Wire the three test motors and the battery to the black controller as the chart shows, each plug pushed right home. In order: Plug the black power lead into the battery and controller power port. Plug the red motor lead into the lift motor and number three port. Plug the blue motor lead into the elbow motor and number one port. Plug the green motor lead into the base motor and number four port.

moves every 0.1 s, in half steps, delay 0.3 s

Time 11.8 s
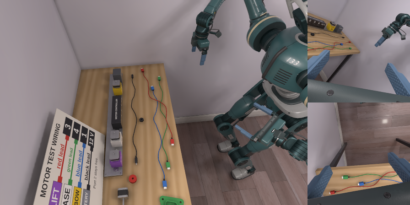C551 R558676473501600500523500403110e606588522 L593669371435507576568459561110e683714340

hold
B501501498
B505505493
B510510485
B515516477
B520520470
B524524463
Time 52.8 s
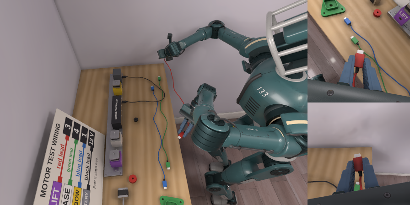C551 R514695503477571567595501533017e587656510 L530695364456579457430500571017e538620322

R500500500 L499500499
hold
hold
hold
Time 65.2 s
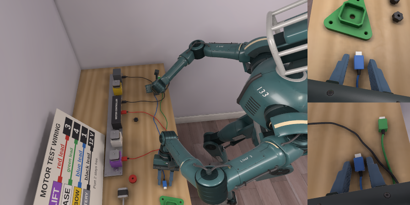C551 R496731469483574565597500525031e559667480 L510731322493578438401500512038e540650296

hold
hold
hold
hold
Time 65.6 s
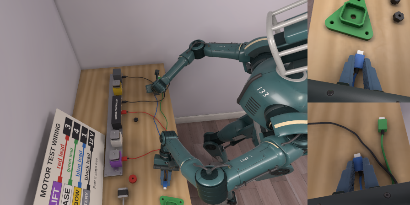C551 R496731469483574565597500525017e559667481 L510731323493578438401501512017e540650296

R500482497 L509476502
R501456496e499490507 L522446506501502501500e507464483
R507430495500498500500e503464518 L536418511501506501500e513450477
R514420496500496500500 L546408511500510500500e516448476
R520416499500490500500 L553406510499518499500
R524420503500484500500 L557410508499528499500
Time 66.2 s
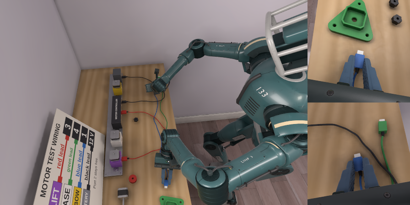C551 R496728469483574565597500526017e559666482 L512726323492579439401500513017e541647294

R527428503500482500500 L557416508499530499500
R526438501501482499500 L553424507499528499500e526438483
R521448503501484499500 L543436506500524497500e525438490
R517458502500486500500 L534450504500520497500e524448491
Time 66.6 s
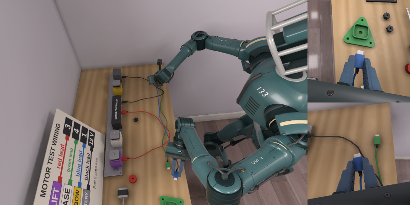C551 R500711468478575563594501533017e562657488 L522707325483579441404499526017e545636288

R510476501 L520472502e514470496
L507490501500504500500
hold
hold
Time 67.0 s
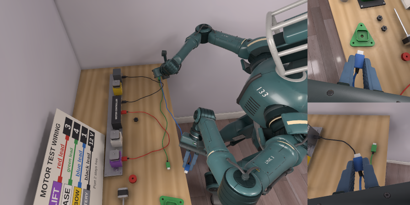C551 R504699469470575560590500544017e566651495 L532693326473579445410500543017e550625285

hold
hold
hold
hold
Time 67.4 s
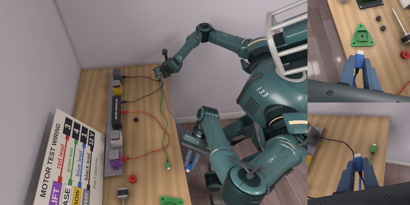C551 R505698469470575559589500545017e567651495 L533691326472579445411500545017e551623285

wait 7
R494496495500490500500 L484492521500510500500
R485494490500480500500 L469482544500522500500
R479494487500472500500 L454474564500530500500
R478494486500468500500 L448470571499534501500
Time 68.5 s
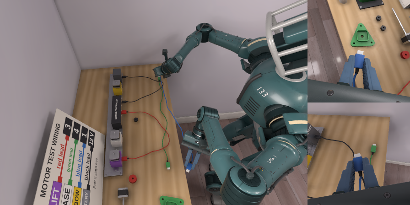C551 R504698469470575559589500545017e567651495 L533691326472579445411500545017e551623285

R476492482501464501500 L445468577499536501500
R478492480501464501500 L444468579500538500500e486478546
R478492480500464500500 L444470579501538501500
R476492482500464500500 L445470580501538501500
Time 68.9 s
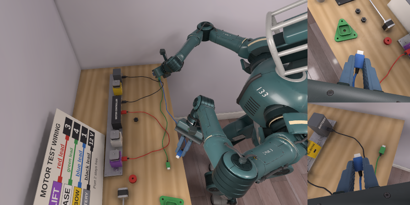C551 R500697466458575552578500563017e568650497 L523686340461578452423500564017e547620293

R476492482500466500500 L447470578500536500500
R478492480500466500500 L447468578500536500500
R478492480500464500500e509490511 L447470578501538501500
R478492480500464500500 L447470578501538501500
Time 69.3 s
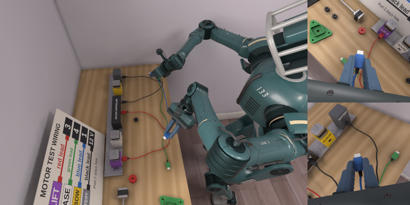C551 R495695461446574539559500581017e570649499 L512680357450579465443501582017e544616302

R479492481500466500500 L445470580501538501500
R480494480500466500500 L444476581501536501500e491498540
R480492480500464500500 L443496580500534503500
R480494480500464500500 L442522577499530501500
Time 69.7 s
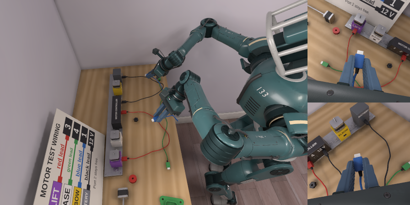C551 R490694457438574525536500593017e573647501 L500673374442579479467500594017e542615310

R475498483500466500500 L447554563500520500500
R470508489500466500500 L453580547501510501500
R458530505500470500500 L458594535501504501500
R446554522500478500500 L462600531
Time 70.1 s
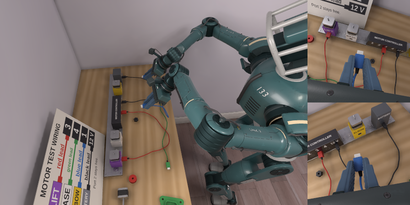C551 R486692453434574508512500599017e575647503 L489674390439579493489501599017e539617320

R443570535500488500500 L465602528
R444574542e482526481 L465600525e491558546
R446572537e474522475 L462596522
R447566530500500500500e470530468 L460588518
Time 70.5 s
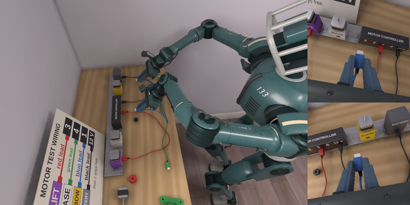C551 R476700455434575495493500600017e574650502 L480694398439579495492500600017e535629329

R452560519e470530465 L458576508499500501500
R456550507 L459558501
R466538499 L466542496
R474528496 L473530495
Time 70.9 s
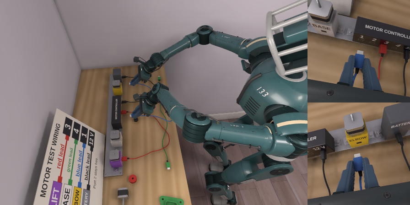C551 R465715463434575494491500600017e569655497 L472713403439579495492500600017e534641339

R486514498 L486516495
L496506499
hold
hold
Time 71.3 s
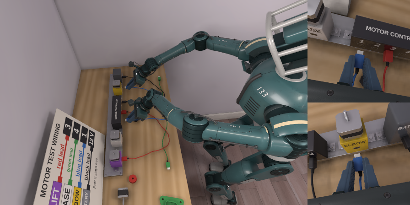C551 R458722463434575494492500600017e564660490 L466721403438579495492501600017e534650344

R497504500 L499506499
R493508499 L494512498
R489510498 L491514498
R489508498 L489514498
R490506499 L489510498
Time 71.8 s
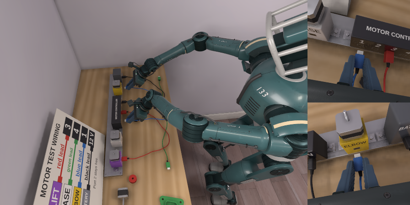C551 R458722463433574495492500600017e563661489 L465721403438579495492500600017e534651345

R490504499 L489506498
R490502499 L490502499
R490500499 L490500499
R487500499 L489500501
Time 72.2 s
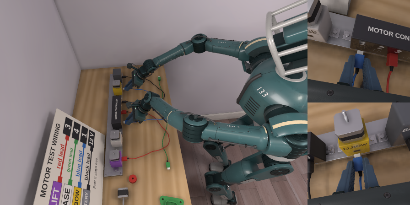C551 R456724463434574495492500600017e561662487 L463724402438579495492500600017e535653346

R486500498 L487500499
R483500498 L483500498
R479502497 L479500497
R476502497 L474500496
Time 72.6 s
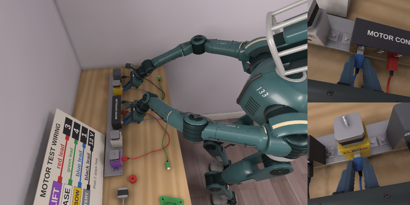C551 R454724462433574495492500600017e560662484 L461724402439579495492500600017e535654347

R473502497 L469500496
hold
hold
R487502499 L489500498
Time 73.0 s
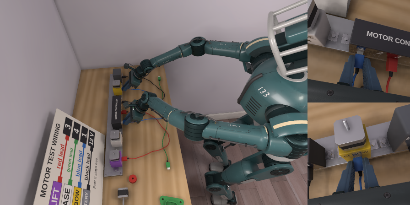C551 R452724462434575495492500600017e558663481 L461724402440580494492501600017e536655349

R493502499 L496500499
R499502499 L500500500
R500502500 L503500500
R501500499
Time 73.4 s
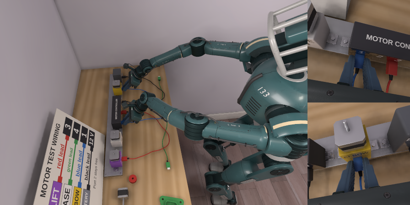C551 R452724462435575495491500600017e558663481 L459724402440580495492501600017e536656349

hold
hold
hold
hold
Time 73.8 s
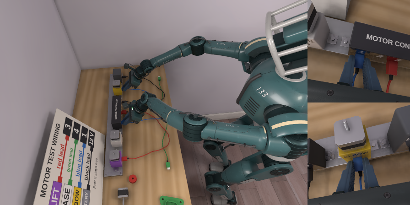C551 R452724462433574495492500600017e559663483 L459724402438579495492500600017e535655348

R500500500
R499500499499500499510 L501500499500500500510
R499500499499500499508 L501500499500500500508
R500500500500500500500
hold
R501496501 L501496501
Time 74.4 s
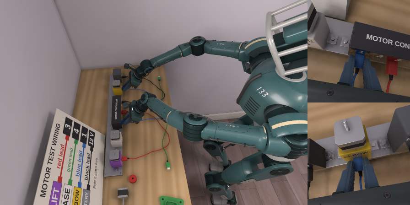C551 R452724462433574494492500600021e559663483 L459724402438579495492500600019e536655348

R513472501 L511474502
R529444504500502500500 L526450501501498499500
R545430513500512500500 L543434487501492499500
R555438519500522500513 L555438474501484499514
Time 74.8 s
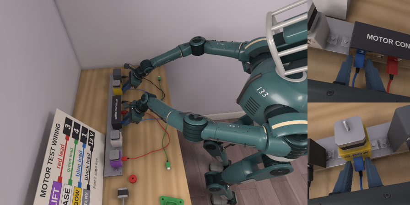C551 R452724462433574494492500600025e559663483 L460724402438578495492500600025e535655348

R557462523500530500500 L558460455500474500500
R554484526500536500500 L559484443501466499500
R553496528499540499500e521488524 L557496436501464499500e498476463
R553496531499540499500 L556498434500462497500e501478466
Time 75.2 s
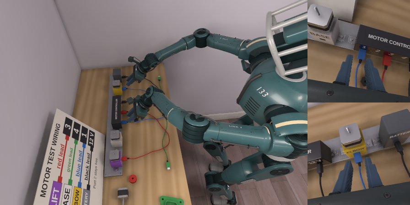C551 R460712464433574500500500600028e565656493 L468712400439579492487500599026e534644340

R554496529500540500500 L558498434500462497500e501482469
R556498528500538500500 L560498435500462497500
R554498526500538500500 L558498434501462499500
R554496526499540499500 L560498435501462499500
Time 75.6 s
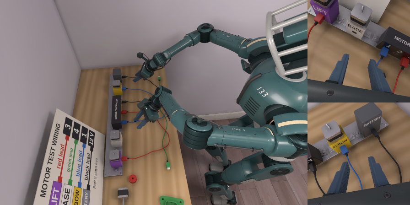C551 R472709470436575517526500596038e570653499 L479709387443579478463499593039e533639332

R556496528500540497500 L560500435500462497500
R556496528500540497500 L561498437500462497500
R556498528500538500500 L561498437499462499500
R557498526500538500500 L561498437499464499500
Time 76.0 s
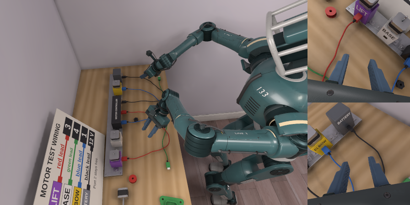C551 R483708476443574534552501585038e573653501 L491708373451580464440499580039e534636324

R557498526500540500500 L560498438501464499500
R555498525499540499500 L557500438501462499500
R548508524499538499500e501500501 L549514445500462497500e507504468
R540522524500538497500 L535528454500464497500
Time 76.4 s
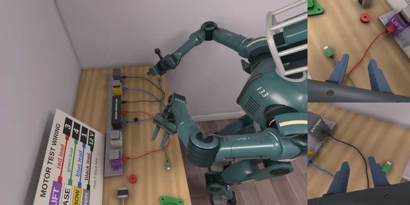C551 R495708481455575549574501567038e576653503 L504708360462580453421499562039e535636316

R523538523501534499500 L519540466501468499500
R510548519500530500500 L508546475500474500500
R502548515500524500500 L503544484499478499500
R501538511500518500500 L501534490499484499500
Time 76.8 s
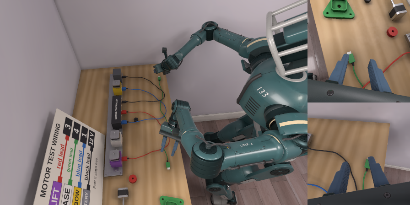C551 R506709486471575559590500544038e576654504 L514710348476580445408499539039e536637309

R500522506 L498520496501492499500
hold
R500500500500500500500 L500500500
hold
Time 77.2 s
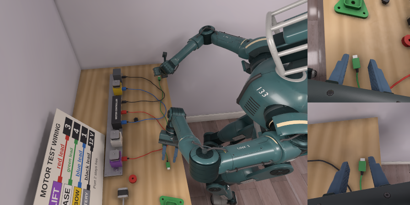C551 R507718490482575564596500527038e574659501 L515718344486580442403500523039e535643308

R499502501 L500502500
R499518504 L499520499
R498538509 L498538496
R496548507 L498546496
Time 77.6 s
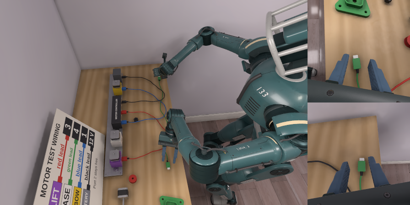C551 R507719490483575564597500526038e573659500 L515719344487581442403500523039e536643308

R499548504 L499544499
R499538501 L500538500
R500528500 L500528500
R500514500 L500514500
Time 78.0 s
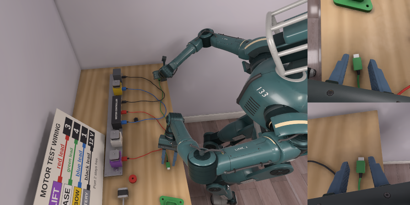C551 R507727492483575564597500526038e573662500 L515727344487581442403500523039e535647309

L500508500
R500504500
R500504500499500499462 L500508500501502501461
hold
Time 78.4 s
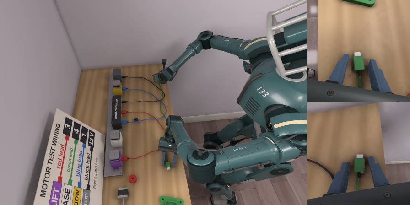C551 R507731492483575564597500526038e573665498 L515731344487580442403501522039e535650310

hold
L492508501501500501500
hold
L496508499
hold
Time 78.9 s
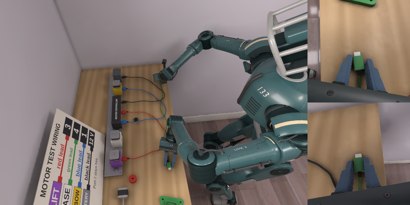C551 R507731492483575564597500526018e573665499 L515731344487580442403500523020e535650310

hold
R504480498 L507478504
R510452495500498500500 L520448507501502501500
R517424493500496500500e515460522 L530418508501512501500e507446483
R521414492500492500500 L537410503500522500500
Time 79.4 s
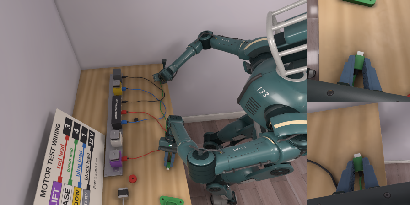C551 R507731492483575564597500526017e573665499 L515731344487580442403501523017e535650310

R522410490500486500500 L537410501499530499500
R523412489501482499500 L535418499499534499500
R522420490501482499500 L531426498499536499500
R519428490500486500500 L530434497499534499500
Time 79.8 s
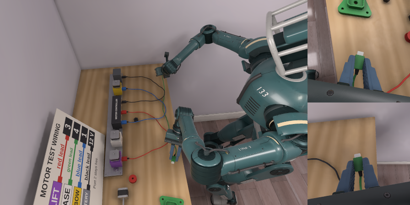C551 R510716490480575563595500530017e576658503 L522714345480581445406500534017e536641306

R515440492500488500500 L524444497500528500500e522444482
R512452492500490500500 L520454499500520500500e521442492
R508474497500494500500 L511474499500512500500e514462496
R501490499
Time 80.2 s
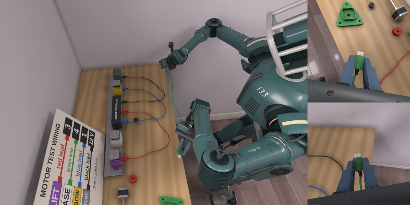C551 R515699487472575560591500542017e582651508 L528699344467581451418500557017e540631300

hold
hold
hold
hold
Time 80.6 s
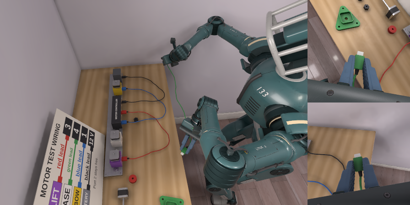C551 R516694487470575559589500545017e584649509 L530694344463581454422500563017e543623299

R500502500
hold
hold
hold
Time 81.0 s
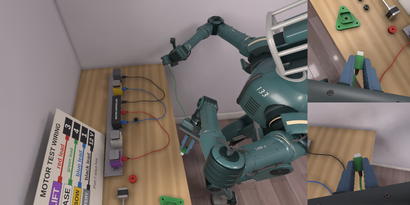C551 R516694487470575559589500545017e584649509 L530694344463581454422500563017e543623299

R490492484500490500500 L487490512500508500500
R480482466501478499500 L472478523500516500500
R470474449501470501500 L460470534500522500500
R467470441501466501500e479482487 L453466538500526500500e500490506
R464468438500464500500 L449464543500530500500e504482511
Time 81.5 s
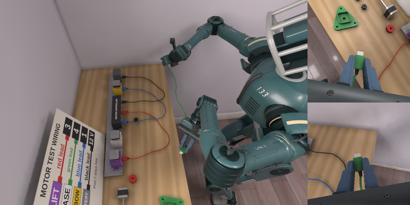C551 R515693485467575557587500549017e584649509 L528693346461581455424500565017e543623299

R465468437500462500500 L449462543499532501500
R465470437500462500500 L449462543500530503500
R465468437500464500500 L449462543501530501500
R465468437500464500500 L449462543500530500500
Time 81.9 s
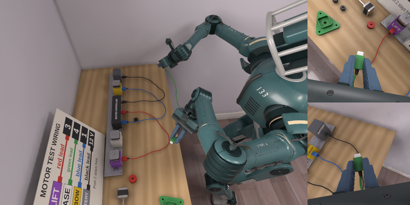C551 R507687473454575548572500569017e579646506 L518686354454581463438501579017e543620301

R465470437500464500500 L450462544500532500500
R468470437500462500500 L450462544501530501500
R468468437500462500500e482480481 L449462543501530501500
R468468437500464500500 L447466544499530501500
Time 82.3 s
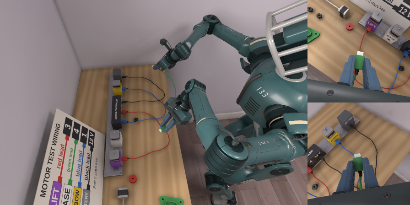C551 R500681459443575534551500586017e575643502 L508678363447581474457501590017e544617303

R468470437500464500500 L446476543499530501500
R468470437499464501500 L444502539501528501500
R466474435499464501500 L444530530501524501500e487520512
R461492436500464500500 L453558517500516500500
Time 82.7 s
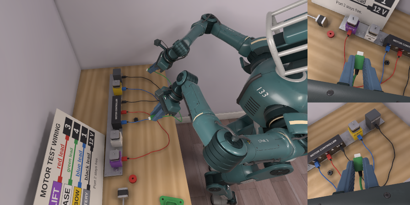C551 R493674446437575518527499596017e570640498 L497671373442581486478501597017e543616306

R457518440500466500500 L462576507
R458556457500476500500 L469586499
R460584476500488500500 L473586497
R464600489 L474586499
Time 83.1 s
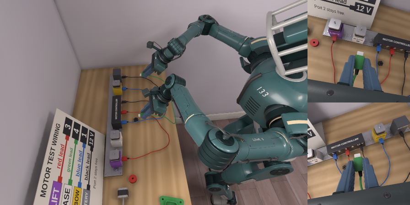C551 R485671433434575501501500600017e566639493 L486678378441581495492500600017e540620309

R466604496499498501500 L473584497
R467604498e489544482 L474582496e488540516
R467602498500500500500 L473580495
R467598498 L469572496
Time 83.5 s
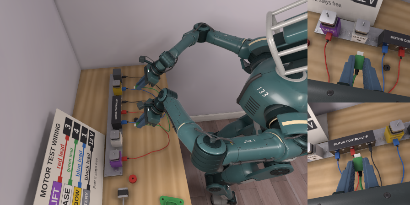C551 R477688427435575495492500600017e561647489 L480697378441581495492500600017e537630311

R463592499 L466562496
R459574498 L466548496499500501500
R460558497 L469536496
R466540496 L473528497
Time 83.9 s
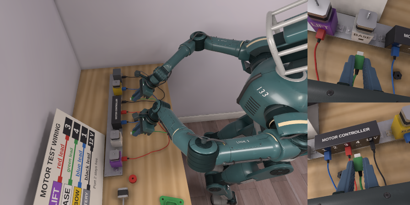C551 R470709427435575494492500600017e558656484 L474713377441581495492500600017e534639315

R474528499 L480520498
R484514500 L490510499
hold
R500500500
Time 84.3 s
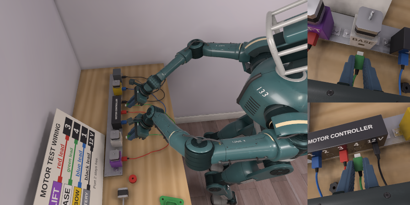C551 R462720426434575495492500600017e555663476 L468720377441581495492500600017e533645318

hold
L499500499
R497504500 L496506499
R494510500500498500500 L494510500
R493512499 L492512501
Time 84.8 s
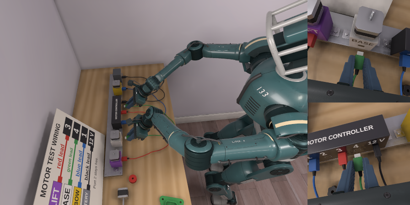C551 R461722426434575495492500600017e555664474 L467721377441581495492500600017e533646319

R492510501500498500500 L490510499
R492506501 L490508499
R492506501 L490506499
R493502499 L489502501
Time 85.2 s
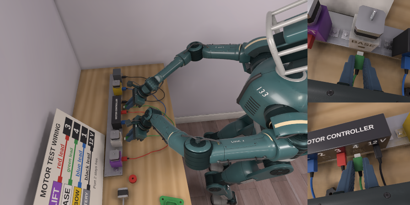C551 R460724426434575494491500600017e555665473 L466723377441581495492500600017e533648320

R491500498 L490500499
R489500498 L490500499
R486500498 L486500498
R482502500 L483500498
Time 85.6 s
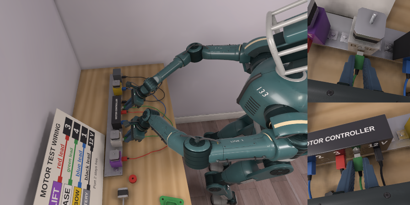C551 R458725426434575494490500600017e554665472 L463724377441581495492500600017e533649321

R477502499 L479500497
R476502497 L473500497
R476502497 L471500496
hold
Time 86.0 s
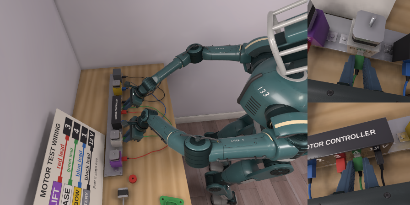C551 R456724426435576494490500600017e553665469 L462724377442581495492500600017e533650322

hold
R487502499 L489500498
R494502500 L496500499
R499502499 L499500499
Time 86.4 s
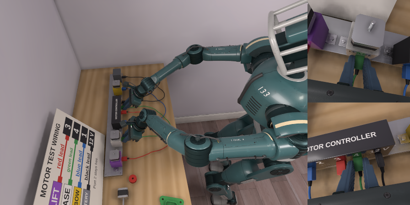C551 R455724426436576494491500600017e552665467 L461724377442582495492501600017e533651323

R500502500 L503500500500500503500
R501502499
hold
hold
